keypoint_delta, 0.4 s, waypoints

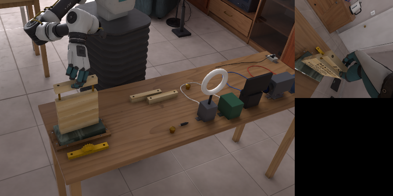R -209 705 925, -35 92 -15, 48 4 -88, 19, tips 14 33 125, 22 67 125, 3 67 125, -10 40 66, -21 39 60. Base. Camera 968, 5 63 77, 100 -8 0

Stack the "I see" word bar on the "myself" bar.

R499525501507500486494499511t500514496i500493498m501494499r500500500l500500500
